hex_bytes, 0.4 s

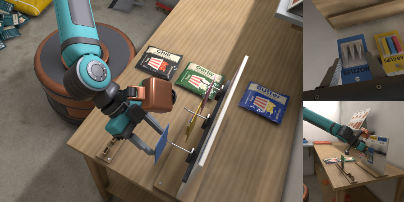R 50 566 256, 72 59 -38, 47 0 89, 53. Camera 730, 6 83 55, 100 -7 0

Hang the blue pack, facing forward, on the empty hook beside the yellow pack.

7988038D48008008008B2
